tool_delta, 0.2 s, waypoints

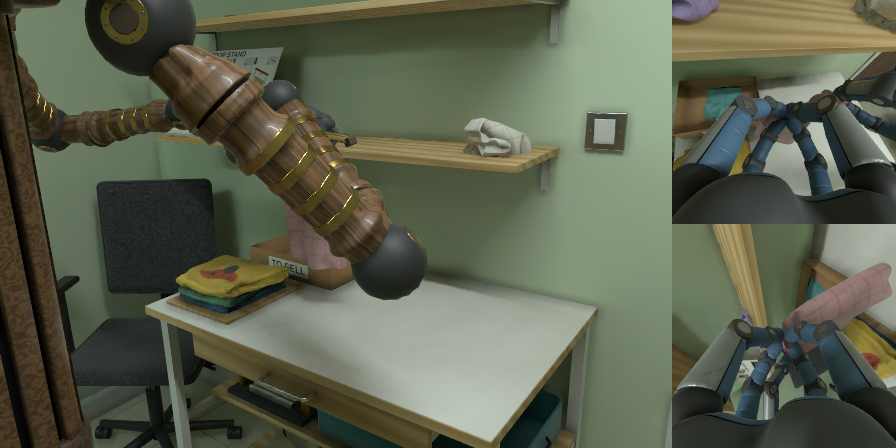R -45 216 1325, 22 50 84, -88 47 -5, 7, tips 0 -12 174, 13 1 174, 1 14 176, -11 -2 173. L -117 236 1379, 76 50 42, 63 -73 -27, 4, tips 0 13 174, 11 4 173, -2 -10 173, -14 2 175. Base. Camera 617, -1 28 96, 100 4 0

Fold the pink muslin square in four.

R485510506500500500493t500513491i476499484m499474481r522502485 L516484495501500500496t500486491i479496485m502521485r525498483 B500500500
